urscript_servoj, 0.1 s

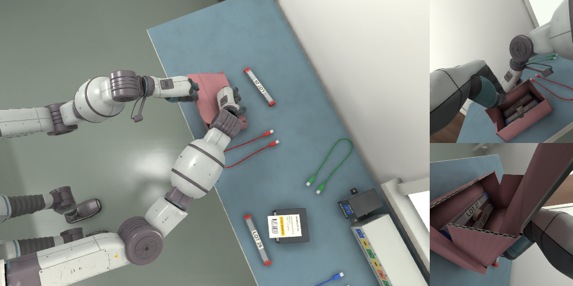R joints 84 6 -56 54 68 -46 -75, 969 132 884, 61 3 -79, -5 100 0, 20, tips 22 29 153, 23 86 155, 9 54 93. L joints 49 13 -10 116 10 -77 11, 790 161 1018, 41 -4 -91, -91 11 -41, 0, tips 21 -50 153, 25 -66 155, 9 -55 85. Torso joints 476. Base. Camera 701 -287 2123, 9 23 -97, 94 -35 1
servoj([1.4719, 0.1131, -0.9855, 0.9445, 1.1782, -0.8011, -1.3165]) # right
rq_move(211) # right
set_thumb([0.022, 0.029, 0.153]) # right
set_index([0.023, 0.086, 0.155]) # right
set_middle([0.009, 0.054, 0.093]) # right
servoj([0.8474, 0.2244, -0.1809, 2.0295, 0.1698, -1.3497, 0.1833]) # left
rq_move(255) # left
set_thumb([0.021, -0.050, 0.153]) # left
set_index([0.025, -0.066, 0.155]) # left
set_middle([0.009, -0.055, 0.085]) # left
set_torso([0.476])
set_base([0.000, 0.000, 0.0000])

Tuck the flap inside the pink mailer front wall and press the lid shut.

servoj([1.4720, 0.1127, -0.9850, 0.9436, 1.1780, -0.7993, -1.3179]) # right
set_thumb([0.022, 0.030, 0.154]) # right
set_index([0.022, 0.086, 0.155]) # right
set_middle([0.008, 0.055, 0.092]) # right
servoj([0.7287, 0.2110, -0.1786, 2.0838, 0.0677, -1.1659, 0.2150]) # left
set_thumb([0.021, -0.052, 0.152]) # left
set_index([0.025, -0.065, 0.155]) # left
